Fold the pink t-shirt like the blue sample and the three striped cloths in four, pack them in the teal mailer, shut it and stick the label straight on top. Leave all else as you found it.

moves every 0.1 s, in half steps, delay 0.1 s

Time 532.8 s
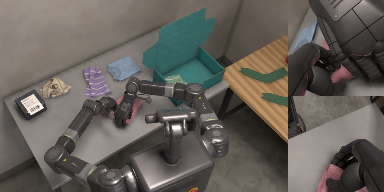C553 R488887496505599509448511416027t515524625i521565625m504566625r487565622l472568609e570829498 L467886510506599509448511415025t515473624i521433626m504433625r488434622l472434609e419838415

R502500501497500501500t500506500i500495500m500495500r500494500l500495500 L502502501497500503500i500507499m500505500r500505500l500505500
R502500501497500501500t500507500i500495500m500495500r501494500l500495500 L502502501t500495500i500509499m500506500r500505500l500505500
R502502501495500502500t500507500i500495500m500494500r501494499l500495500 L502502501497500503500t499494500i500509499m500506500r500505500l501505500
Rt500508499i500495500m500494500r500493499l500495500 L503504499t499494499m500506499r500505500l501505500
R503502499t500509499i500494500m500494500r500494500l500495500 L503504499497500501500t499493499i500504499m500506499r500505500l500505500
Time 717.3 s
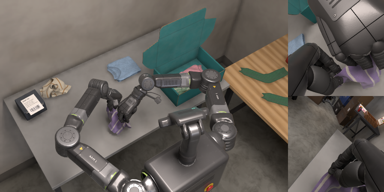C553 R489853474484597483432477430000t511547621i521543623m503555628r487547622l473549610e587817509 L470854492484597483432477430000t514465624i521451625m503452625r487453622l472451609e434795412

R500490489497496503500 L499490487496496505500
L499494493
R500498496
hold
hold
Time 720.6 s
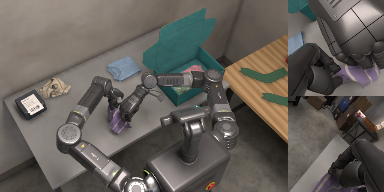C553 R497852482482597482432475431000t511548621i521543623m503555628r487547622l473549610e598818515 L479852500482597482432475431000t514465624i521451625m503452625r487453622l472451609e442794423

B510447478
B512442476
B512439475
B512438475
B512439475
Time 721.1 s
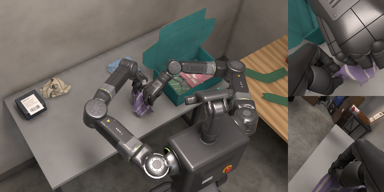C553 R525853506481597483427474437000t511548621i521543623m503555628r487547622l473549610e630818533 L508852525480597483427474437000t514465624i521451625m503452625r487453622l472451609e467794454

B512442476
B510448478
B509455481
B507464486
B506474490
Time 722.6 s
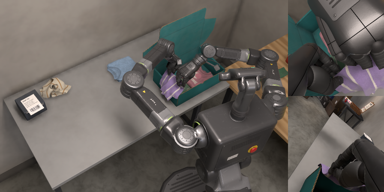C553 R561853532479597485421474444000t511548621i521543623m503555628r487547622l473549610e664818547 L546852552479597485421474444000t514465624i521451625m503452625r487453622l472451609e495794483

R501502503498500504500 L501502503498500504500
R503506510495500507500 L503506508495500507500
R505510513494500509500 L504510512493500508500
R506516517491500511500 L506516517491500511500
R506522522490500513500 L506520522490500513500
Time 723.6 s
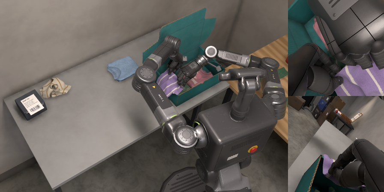C553 R563861540463589474427455448000t511548621i521543623m503555628r487547622l473549610e668831543 L548861561464590474427455448000t514465624i521451625m503452625r487453622l472451609e511797495

R508530516495500507500 L507528516495502507500
R507530514 L507530514
R510532513 L509530515
R510530513503500499500e501504498 L511530511
R511530511503500497500 L511530511503500497500
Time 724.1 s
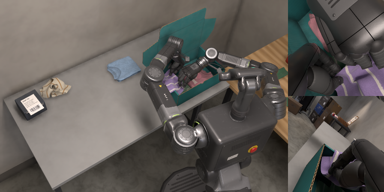C553 R565869544461588472429452449000t511548621i521543623m503555628r487547622l473549610e669836541 L550869565461588472428452450000t514465624i521451625m503452625r487453622l472451609e519802499

R513526512504500495500 L513528510504500495500
R515526511505500493500 L514524512504500495500
R517520511506500491500 L517520511507500494500
R519516512506500491500 L519516512507500492500e511510505
R519510512506500491500 L517512511507500492500
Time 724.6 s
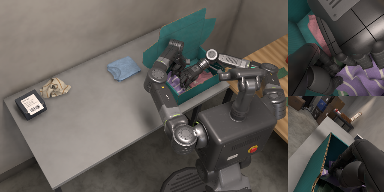C553 R569875547465590475426457448000t511548621i521543623m503555628r487547622l473549610e670836541 L554875568464590475426457448000t514465624i521451625m503452625r487453622l472451609e521807500

R516508509505500493500 L515508511506500491500
R511504505504500495500 L511504505
R507502503504500495500 L507500503504500495500
hold
hold
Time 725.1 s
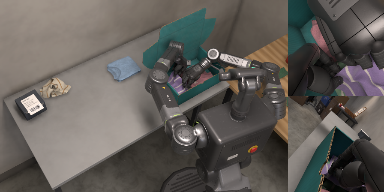C553 R572877550470593478424463446000t511548621i521543623m503555628r487547622l473549610e671835541 L558877570469593479424463446000t514465624i521451625m503452625r487453622l472451609e522808500

hold
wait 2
R501498498 L501498498
R504500502501500498500 L504500500501500498500
R509500504504500495500 L509500504502500494500
R514502508505500493500 L513500505505500493500
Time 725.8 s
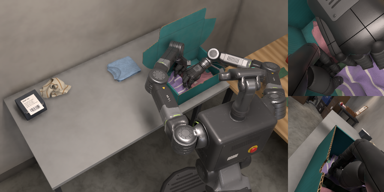C553 R573877551471594480424465446000t511548621i521543623m503555628r487547622l473549610e671834541 L559877571471594480423465446000t514465624i521451625m503452625r487453622l472451609e523809500

R516502509506500491500 L516502509506500491500
R516502509506500491500 L517502507506500491500
R511500505 L513502505505500493500e504518500
R507500503503500497500 L507498503e503516499
hold
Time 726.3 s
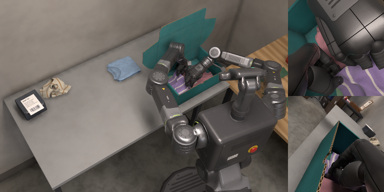C553 R577878553476595483422470445000t511548621i521543623m503555628r487547622l473549610e672832541 L562878573476596483422471445000t514465624i521451625m503452625r487453622l472451609e523812500

R501498498 L501498498
hold
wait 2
R501498498501500498500t509529482i498484490m503482490r500501500l499502500 L499498497501500498500t507459478i497524487m502510494r500498500l500499500
Rt506511494i500500499m502495495r500509501l498508501 L501498498t504476490i499505497m501497498r500491501l499492501
R501498498503500497500t504484503i502523504m501511497r500519501l498520501 L501498498503500497500t501503500i500486501m500484501r499481501l499481501
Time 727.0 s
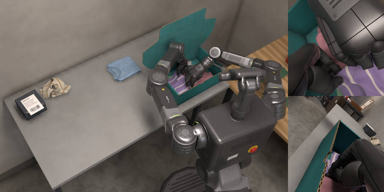C553 R577878553477596483422471445000t512549620i521545623m502557627r487553622l471554610e673832541 L562878574477596483422471445000t514463623i521448626m503449625r487447622l471446610e523812500

R502496501504500495500t504471505i502530504m502515499r500521501l500521500 L503496499504500495500t501516501i500479501m501477501r500480500l500479500
R504496502506500491500t504467505i500524502m502516498r501513499 L504496500506500491500t501521501i500479499m501480500r501487499l501487499
R506496502506500490500t501483502i499512500r501509499l501508499 L504496502506500490500t500514501i500487499m501488500r501491499l501492499
R506496502508500490500t500496500i499504499m501504499l501505499e500480506 L504496502508500490500t500504500i500495499m500496500l501495499
R506494502508502490500 L506494502508500490500
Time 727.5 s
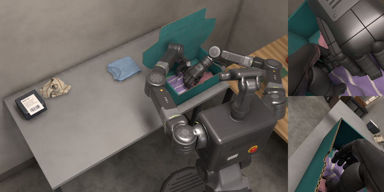C553 R578878554483598488420480443038t515520624i521573626m504574625r488573622l472575609e672829542 L564878575483598488420480444039t515480624i521426625m504426625r488427621l472426609e520814499

R506492502508500490500 L506494500508500490500i500501500
R506492500506500490500 L506492500507500488500l500499500
R506488500508500490500 L506488500506500490500
R504486500508500490500 L504486500508500490500
R503482499508500490500 L503482499507500492500
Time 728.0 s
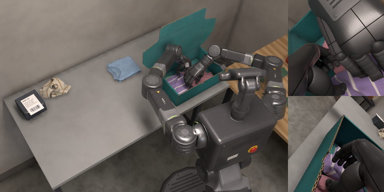C553 R580876555491599494419489443038t515521624i521573625m504573625r488573622l473576609e672825544 L566876575491599494419489443038t515480624i521427625m504426625r488427621l472424609e517815497

R500480496506500491500 L500480496506500491500
R500474496505500493500 L500474496505500493500
R500470494504500495500 L499470493505500493500
R500462494504500495500 L500462494505500493500
R500458494502500494500 L501458492
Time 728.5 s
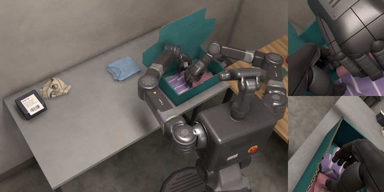C553 R581869555497600498418496442038t515520624i521573625m504573625r488573622l473576609e672821545 L566869575497600498418497442038t515480624i521427625m504426625r488427621l472424609e512814495

R501454492502500494500 L501454492502500494500
R499452491502500494500e498470506 L501452492502500496500e490474494
R499456491503500497500 L499456493503500497500
R499462493 L499462493
R500472494 L499474493501500498500
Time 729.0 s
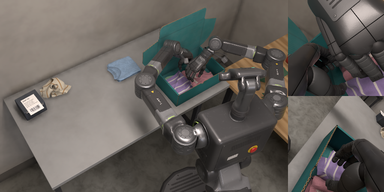C553 R581860553500600500418500442038t515520624i521573625m504573625r488573622l473576609e672815546 L567860574500600500418500442038t515480624i521427625m504426625r488427621l472424609e509809494

R500480496 L500480496
hold
hold
hold
R502494496 L497492492500498500500
R502490494501502498500 L493488486
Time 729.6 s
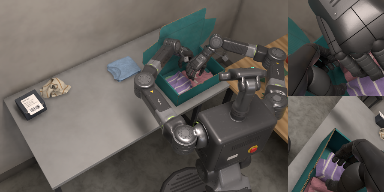C553 R581858553499600500418499442038t515520624i521573625m504573625r488573622l473576609e672814546 L567858574500600500418500442038t515480624i521427625m504426625r488427621l472424609e508808493

R507484494501504498500 L484478476500496500500
R510478491500506500500 L477468467500494500500
R515472491500508500500 L468460457500490500500
R517470490500510500500 L461460447500488500500e442468452
R517476490500510500500 L452468437500484500500e438468446
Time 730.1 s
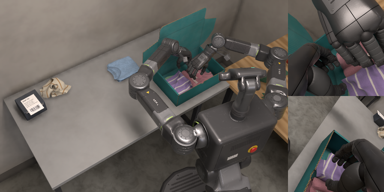C553 R584853552500600500415500447038t515520624i521573625m504573625r488573622l473576609e676812545 L560851566500600500422500437038t515480624i521427625m504426625r488427621l472424609e498803487

R517482490500510500500 L447478433500482500500e435474437
R516486492500510500500 L446486432501480498500
R518488492500512500500 L444488432501478498500
R518490492500512500500 L444490430501474498500
R518490492500512500500 L443490429501472498500
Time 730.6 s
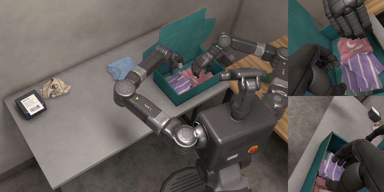C553 R588850550500600500411500454038t515520624i521573625m504573625r488573622l473576609e682810543 L548847551501600501433501426038t515480624i521427625m504426625r488427621l472424609e482798470

R517490494500510500500 L443492429501472498500e452484416
R517492496500510500500 L439492428503470497500
R515494495500510500500 L440494426503468497500
R517494496500512500500 L436496424503464497500
R514494497500510500500 L439496428503464499500
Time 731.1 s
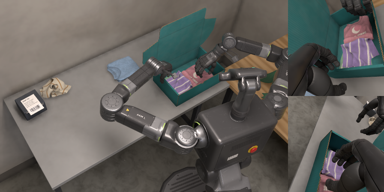C553 R593848549500600500407500463038t515520624i521573625m504573625r488573622l473576609e688809540 L532846533502600505458505410038t515480624i521427625m504426625r488427621l472424609e471797447

R513496499500510500500 L442496431504464500500
R511498500500508500500 L450496438504470500500
R511498500500506500500 L459498451503474499500
R507498499500504500500 L472498467503482499500
R504498500500504500500 L482498480500488500500
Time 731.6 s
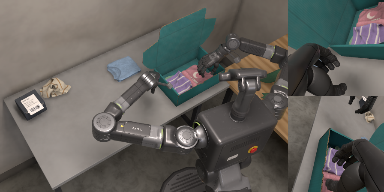C553 R595848549500600500405500469038t515520624i521573625m504573625r488573622l473576609e691809539 L520846519502600509481509402038t515480624i521427625m504426625r488427621l472424609e468799428

L491498490
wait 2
L503498499
hold
Rt500495500i500505500m500505501r500506500l500505500
R499498502500502500500t500489500i500511500m500511501r500511500l500508500
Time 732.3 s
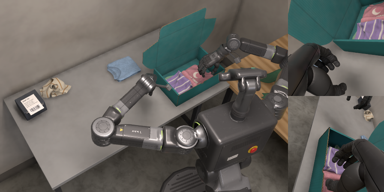C553 R595848549500600500404500470040t515520624i521574625m504575625r488575622l473577609e691809538 L519846518501600508483508402038t515480624i521427625m504426625r488427621l472424609e467799427

R497498503500506500500t500484500i500515500m500515500r500515500l500511500
R495498507500512500500t500486500i500513500m500513500r500513500l500510499
R492498510500518500500
R488498514500522500500
R487500516500526500500e497488503
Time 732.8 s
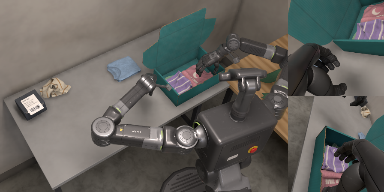C553 R594848551500600500402500479073t515503625i521591625m504591626r488591622l473590608e691808539 L519846518501600508483508402038t515480624i521427625m504426625r488427621l472424609e467799427

R484500519500530500500 Le500496500
R484500519500532500500
R484500519502532501500
R486504518502532501500
R484504517500534500500
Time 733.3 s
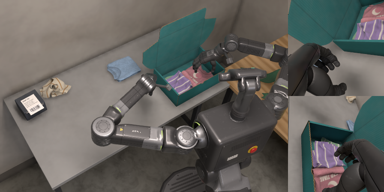C553 R589849557500600500400500507075t515502624i521591625m504591626r488592622l473590608e689806540 L519846518502600508483508402038t515480624i521427625m504426625r488427621l472424609e467799427

R484504517500534500500
R484504517500532500500
R486504518502532501500
R486506518502534501500
R485506515502534501500
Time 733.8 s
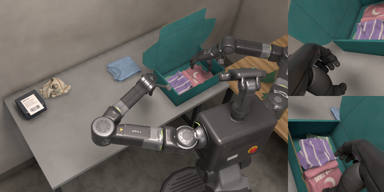C553 R586850561500600500406500535075t515502624i521591625m504591626r488592622l473590608e686806541 L519846518501600508483508402038t515480624i521427625m504426625r488427621l472424609e467799427

R485508515500532500500
R485512515500534500500
R486522518500538500500
R486532518501540498500
R484542517500540500500e465512512
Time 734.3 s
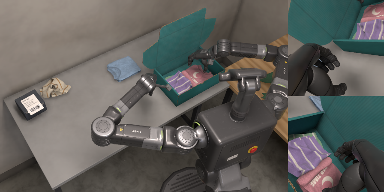C553 R582854566500600500419500559075t515502624i521591625m504591626r488592622l473590608e680807544 L519846518501600508483508402038t515480624i521427625m504426625r488427621l472424609e467799427

R485550515500540500500
R488558514502538501500
R490558509502530501500
R495556507500518500500
R497550501500508500500
